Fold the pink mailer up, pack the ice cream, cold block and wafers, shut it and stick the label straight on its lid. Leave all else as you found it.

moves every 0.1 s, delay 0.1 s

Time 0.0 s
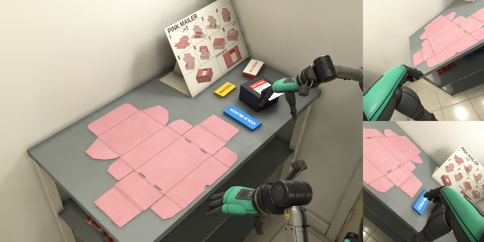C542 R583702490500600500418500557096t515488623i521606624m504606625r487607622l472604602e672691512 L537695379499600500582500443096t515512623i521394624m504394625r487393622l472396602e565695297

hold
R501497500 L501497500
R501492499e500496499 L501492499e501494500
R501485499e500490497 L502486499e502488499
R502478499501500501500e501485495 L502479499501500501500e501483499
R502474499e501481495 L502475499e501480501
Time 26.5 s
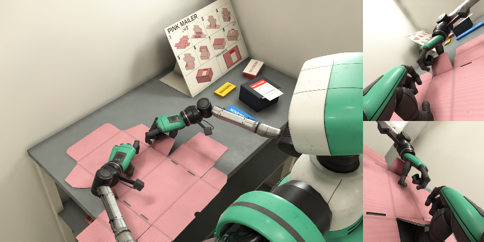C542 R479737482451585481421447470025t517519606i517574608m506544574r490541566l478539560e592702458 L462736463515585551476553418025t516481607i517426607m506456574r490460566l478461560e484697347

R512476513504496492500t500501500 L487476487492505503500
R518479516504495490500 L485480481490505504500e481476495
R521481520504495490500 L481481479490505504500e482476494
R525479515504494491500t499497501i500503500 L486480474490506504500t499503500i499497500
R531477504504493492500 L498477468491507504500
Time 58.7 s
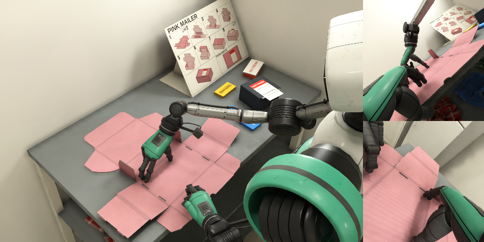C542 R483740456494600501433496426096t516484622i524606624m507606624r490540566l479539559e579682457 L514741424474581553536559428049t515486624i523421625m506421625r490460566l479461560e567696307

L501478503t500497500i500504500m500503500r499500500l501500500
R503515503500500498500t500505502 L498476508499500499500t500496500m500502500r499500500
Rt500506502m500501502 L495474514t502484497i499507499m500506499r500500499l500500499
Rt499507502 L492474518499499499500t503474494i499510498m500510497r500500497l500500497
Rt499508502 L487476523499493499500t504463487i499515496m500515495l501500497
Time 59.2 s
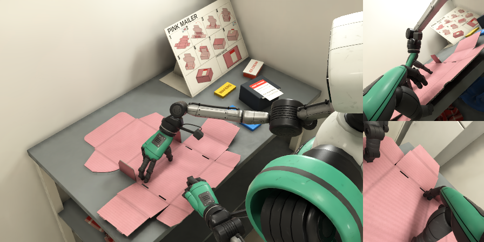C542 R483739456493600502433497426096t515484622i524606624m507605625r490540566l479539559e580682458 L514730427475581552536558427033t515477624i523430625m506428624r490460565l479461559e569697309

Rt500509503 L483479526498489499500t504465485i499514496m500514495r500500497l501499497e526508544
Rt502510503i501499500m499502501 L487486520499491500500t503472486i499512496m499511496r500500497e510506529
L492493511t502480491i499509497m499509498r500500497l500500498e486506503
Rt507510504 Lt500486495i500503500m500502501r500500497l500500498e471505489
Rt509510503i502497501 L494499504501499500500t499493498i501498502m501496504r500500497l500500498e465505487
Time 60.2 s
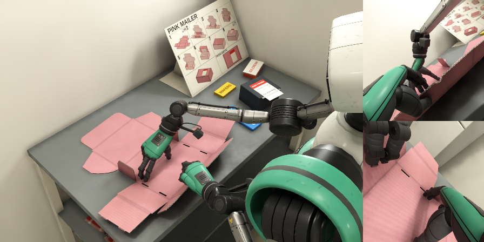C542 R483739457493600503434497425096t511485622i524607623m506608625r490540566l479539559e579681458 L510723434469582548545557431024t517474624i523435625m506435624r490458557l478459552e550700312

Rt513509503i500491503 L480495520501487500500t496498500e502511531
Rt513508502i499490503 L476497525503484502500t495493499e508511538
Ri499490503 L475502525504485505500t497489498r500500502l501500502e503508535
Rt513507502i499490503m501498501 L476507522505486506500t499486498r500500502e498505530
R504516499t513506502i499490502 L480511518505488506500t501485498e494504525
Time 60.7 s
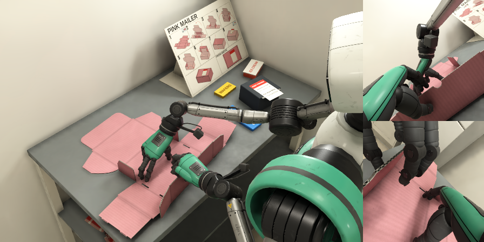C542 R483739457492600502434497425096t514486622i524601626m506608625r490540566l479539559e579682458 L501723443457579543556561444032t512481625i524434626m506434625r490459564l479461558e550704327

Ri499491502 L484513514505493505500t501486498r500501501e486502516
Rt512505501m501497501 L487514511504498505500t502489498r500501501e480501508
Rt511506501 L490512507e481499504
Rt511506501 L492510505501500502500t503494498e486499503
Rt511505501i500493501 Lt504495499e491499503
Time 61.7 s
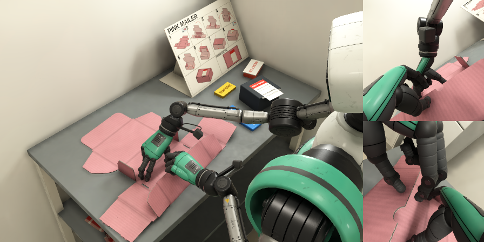C542 R482739457492600501434496425096t521486622i524599626m507606625r490540566l479539559e579682458 L498723445454577543556563447018t516467623i524434626m506434625r490460566l479461559e542703325

Rt497506501 L520492475495515495500t501505501
Rt499505502 L515493472495514495500t499506501e472482461
Rt497505502i500493502m501499501 L501493464488509491500t498505501e461477465
Rt498505502 L487492457481504485500t498503500e453473472
Rt499505502 L475494455476501482500t498502500e451470480
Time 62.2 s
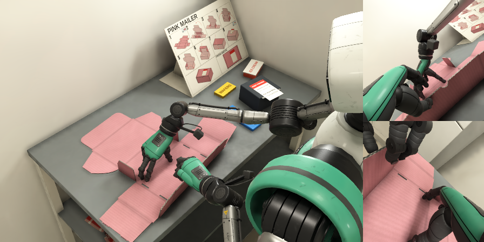C542 R483739456492600501433496426096t518487622i523599626m506606625r490540566l479539559e580682458 L506718429472588539551548429027t517473625i524432626m506432625r490460566l479461559e527694307

Rt501505501 L468499457475500482500e453469487
Rt500505502i501494501 L462502461475500482500t499500500
Rt501505501i501495500 L463504466477500483500
Rt499505501i501496500 L475502479485500489500
Rt501505501i500497500 L489501492
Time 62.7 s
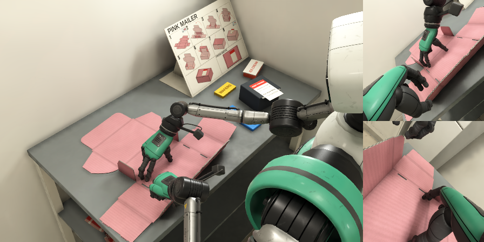C542 R482739456492600501433496426096t519486621i523599626m507606625r490540566l479539559e580682458 L491719408500600502559501419028t515474624i524432626m506432625r490460566l479461559e509681303

Rt499506501i500496501
Rt498506502i500494502
Rt501505502
Rt501505502
Ri500494501
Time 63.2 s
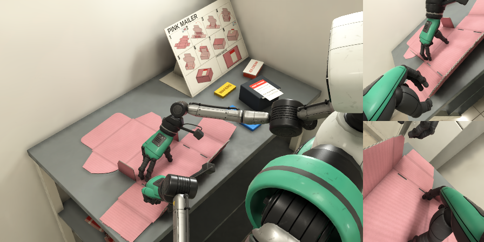C542 R483740457492600501433495426096t518487621i523599626m506607625r490540566l479539559e580682458 L491718407502600499559499419028t515474624i524432626m506432625r490460566l479461559e508681304

Rt500505502i500495501 L497502502
Rt498505502m500499500
Rt501505502i500496501
hold
Rt499505501 L498501502
Rt501505501
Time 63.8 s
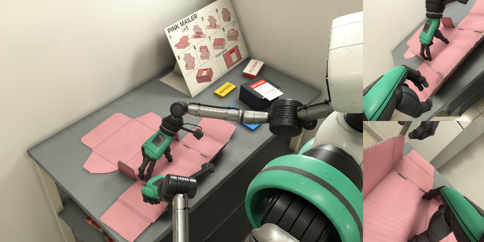C542 R483740457493600501433496426096t518487622i523599626m506607625r490540566l479539559e580682458 L490719407502600499559499419028t515474624i524432626m506432625r490460566l479461559e508681304

Rt499505502i501496501
Rt500505502
Rt498505502i501497501m501498501
Rt499505501i501497500
Rt501505501
Rt500505501i501498500
hold
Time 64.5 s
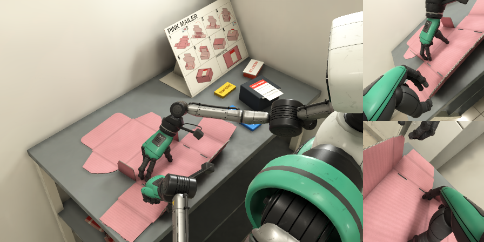C542 R483740457492600501433496426096t518487621i523600626m506607625r490540566l479539559e580682458 L490719408502600499559499419028t515474624i524432626m506432625r490460566l479461559e508682304

Rt498505502i501496501m501497501
Rt496505502
Rt501504502
Rt501505502i501495502
Rt499505502m500497501
Ri500495501
Rt501505501
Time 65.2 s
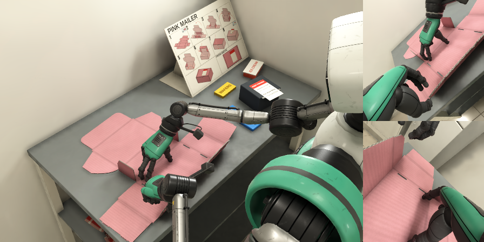C542 R483739456492600501433496426096t518487622i523599627m507607625r490540566l479539559e580682458 L490719407502600499559499419028t515474624i524432626m506432625r490460566l479461559e508682304

Rt500505501i501497500 L499503501
Rt501505501i501498500 L502510504500497500500
Rt499505502 L503517506500495500500t500496500i500505500m500504500
Rt501505502i501497501 L500520506500496500500t500495500m500505500
Rt500505502i501496501 L496518505m500505500
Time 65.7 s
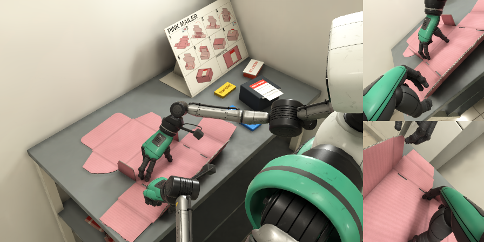C542 R483740456492600501433496426096t518487621i523599626m506607625r490540566l479539559e580682458 L491724409501600500563499422022t515471624i524435626m506435625r490460566l479461559e511685306

Rt499505502 L496511503t500494499i499504499m500502499
Rt501505501 Lt500499500i500501500m500501500
Rt499505501i500495501
Rt501505501 Lt500498500i500504500m500503500
Lt500496500i500506500m500505500
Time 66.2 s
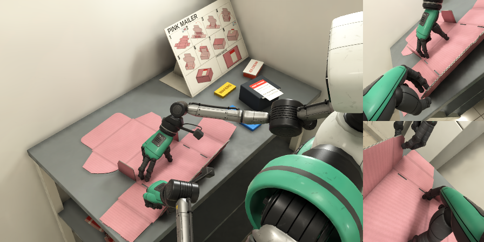C542 R483740456492600501433495426096t518487621i523599626m506606625r490540566l479539559e580682458 L491727409501600500563499422015t515468624i524438626m506438625r490460566l479461559e511685306

Rt500505502i500494502 L498501501i500506500
Lt500496500i500506499m500504500
Rt499505502 Lt500496500i500506499m500505500
Ri501495501 Lt500501500i500501499
Rt496505501i501496500 Lm500505500
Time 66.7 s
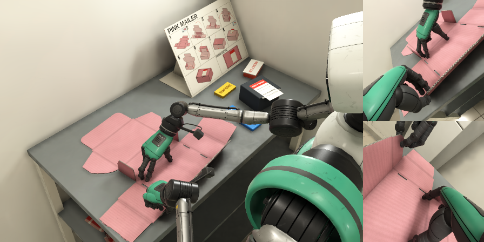C542 R483740456492600501433495426096t518487621i523598627m506606625r490540566l479539559e580682458 L491727409501600500563499422005t515465625i524444626m506445625r490460566l479461559e511685306

Rt501505502i501498500 Lt500496499i499503499m500501500
Rt500505502i501498500 Lt502478492i497512496m499508495r500500498l500500499
Rt497505502 Lt504463482i496519492m499514491r500500497l500500497
R504512502501499497500t498505502 Lt506457474i494524488m498518488
R502500504501496497500t501505502i501497501 Lr500500497
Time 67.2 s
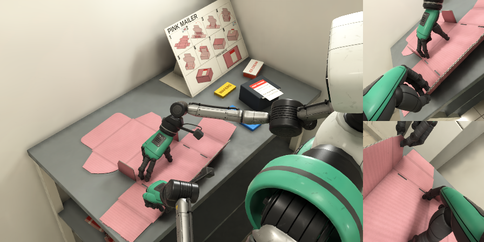C542 R483739456493600501433496426096t518487622i523599626m506607625r490540566l479539559e580682458 L490727409501600500563500423000t518462624i527446625m504451623r490460563l479460557e511685306

R501491505501494498500t499505501 Lm501514491r500500497l501499498
R500491504t501504501i501496501 Lt502459475i492524487m499514491l501499498
R500494502t501499500i500504499m500501499 Lr500500497l501499498
Rt500496500i500508498m500502499 Lt502460475l500500498
Ri499509498 Lr500499497l500500498
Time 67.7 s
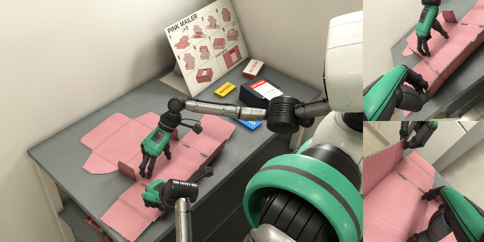C542 R483737458494600502437498422096t519490623i524600626m506605625r490540566l479539559e578680459 L490726410501600500563500423000t519460623i524445625m506450623r490460560l479459554e511685306

hold
Rt497499500 Lt501460476r500499498l500499498
hold
R502499501
Lm499514492r499499499
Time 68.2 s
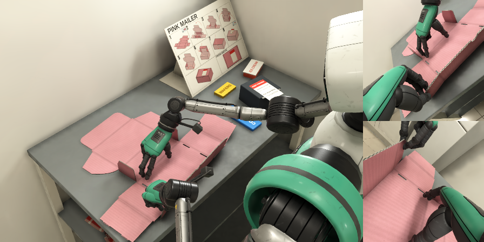C542 R483737458494600502437498422096t515488623i523605625m506606625r490540566l479539559e579680459 L490726410501600500563500423000t519460623i524445625m506450623r490459557l478459551e511685306

hold
hold
Lt500461476r500498499 B500501499
B499509495
B499522489
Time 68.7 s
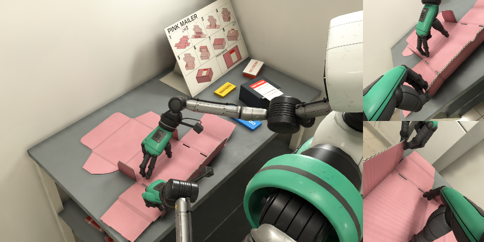C542 R483737458494600501437497423096t515488623i523605625m506606625r490540566l479539559e579680458 L490726410501600500563500422000t518460623i524445625m505450623r490457556l478459551e510685306

B498533485
B498536483
B498532485
B499521490
hold
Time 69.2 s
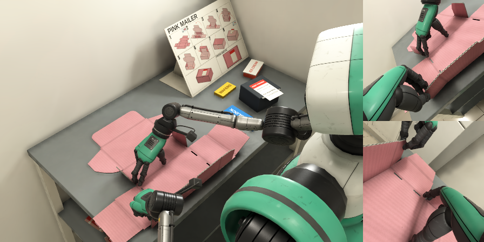C542 R477737449495600502433498426096t515488623i523605625m507606625r490540566l479539559e573680446 L481727401502600501559500419000t517460623i524446625m505450623r490457556l478459551e498685297

Rm500501500
Lt500461476
hold
hold
L498500498500500500500i494525486m499514491
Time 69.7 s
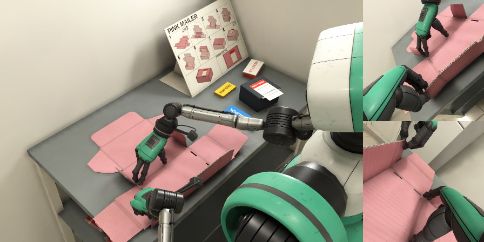C542 R478737451494600502433498426096t515488623i523605625m507606625r490540566l479539559e574680446 L482727402501600500559499419000t516460623i524446625m505450624r490457556l478459551e498685298

hold
hold
hold
Lm498514492
L500501499
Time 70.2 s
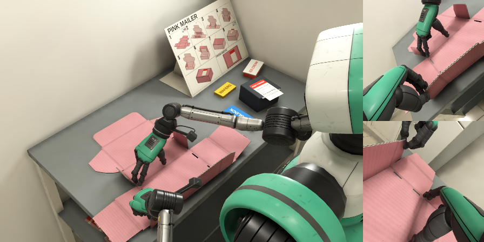C542 R478737451494600502433498426096t515488623i523605625m507606625r490540566l479539559e574680446 L482726402500600500559500419000t516460623i523446625m507449624r490457556l478459551e498685298

hold
R507499500500503500500
R522498500500509500500
R527501499500511500500 Lt500462477
R515507498500507500500
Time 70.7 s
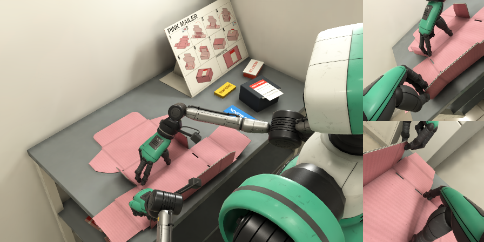C542 R484737451495600503426498433096t515488623i523605625m507606625r490540566l479539559e583686447 L482726402501600500559500419000t516460623i523446625m506449624r490457556l478459551e498685298

R500514498
R495518499
R497516500
Rt499503501
R501514501m498502501
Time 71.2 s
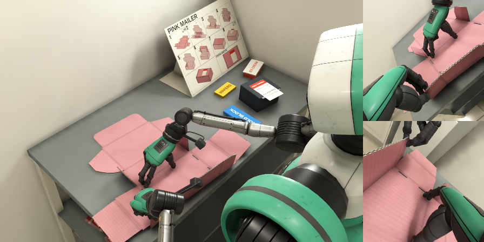C542 R484740450493600502425496434096t516484622i523605625m508605624r490540566l479539559e583687446 L483726402500600500559500419000t516460623i523446625m506449624r490457556l478459551e498685298

Rt499505501i501502499m498502501
Rt499506502
Rm497503502 L497502500500502499500
Rt499507503 L497501500500512499500
Rt498508503i501504499 L496500499500524499500
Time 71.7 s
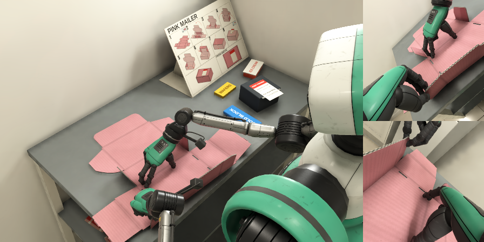C542 R484739450493600502425496434096t516485622i524603625m508605625r490540566l479539559e583687446 L483726402500600501554500416000t516460623i523446625m506449624r490457556l478459551e497684297

Rm496503501 L493498503501528500500
Rt498508502i500503499m496503501 L491496509503527502500
Rm496503501 L492495514505527503500t498462477i494527485m499512492
Rt498509503i499499501 L494494517506528504500m499510494
Rm497504501 L497495519506528504500
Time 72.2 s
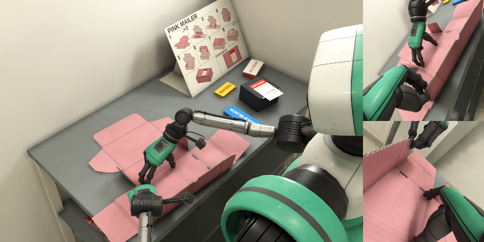C542 R484739450493600502425496434096t515485622i524606624m506605625r490540566l479539559e583687446 L480725406497600505510506401000t516460623i523445625m505451623r490457556l478459551e489676296

Rt499510503 L500495520506528504500
Rt499510503 L503495519505528504500t499462477i494525486m500513492
L505496518504528504500
Rt500510503 L507497517503528504500
Rm497504500 L508498516503528504500
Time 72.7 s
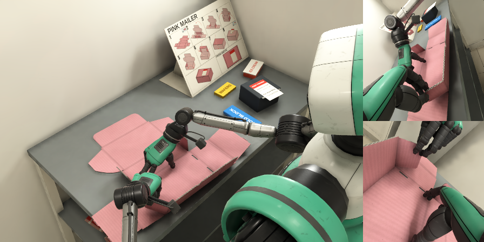C542 R484739450493600502425496434096t514487623i523606624m506606626r490540566l479539559e583687446 L482723415493599515463511408000t513460623i523448624m505448624r490457556l478459551e484675304

Rt500510503 L510499514503528503500
L512500512503528502500t503463478i495522487m499517490
Rm497503500 L513501509504529502500
L514502507504530501500
Rt500510503 L515502504504530500500
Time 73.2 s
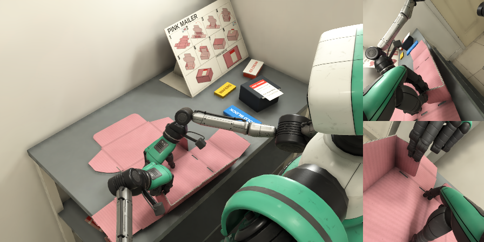C542 R484740450493600503425497434096t515487623i523606624m505608625r490540566l479539559e583687446 L489722420497597524422513438000t511459622i522450624m506446625r490457556l478459551e482678315

Rm498501501 L516503503503530500500t506464479m498520489
Rm498500501 L515504501502530500500
L515504499501530500500m498521487
L514505497500528500500
Rm498499501 L513505496498525499500t508465480i496520488m498523485
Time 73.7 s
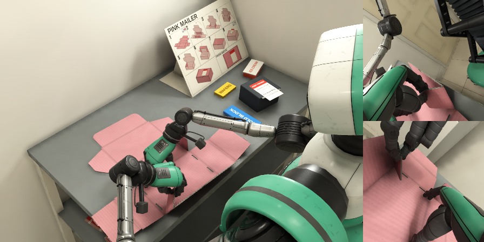C542 R484740450493600503425497434096t515487623i523606624m506608625r490540566l479539559e583687446 L498724420510596525402514485000t510458622i522450624m506445626r490457556l478459551e482679327

Rt500511503 L508504498498516499500
Rm499499501 L503502500499505499500
L494499503500492500500
Rt500512503m499498502 L487495505501481500500t510465480i496519489m498524484
L483495506501476499500
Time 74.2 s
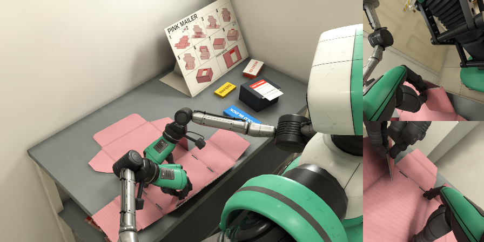C542 R484740450493600503425497434096t515487623i523606624m506608625r490540566l479539559e583687446 L498724419510597524402513487000t509458622i522451624m506444626r490457556l478459551e482679328

L484496504500476499500
Rm499497502 L484497503499477499500t511465480m498524483
L484497503498477499500
L485498502498478499500
Rt500513503m499496501 L487499500498481499500
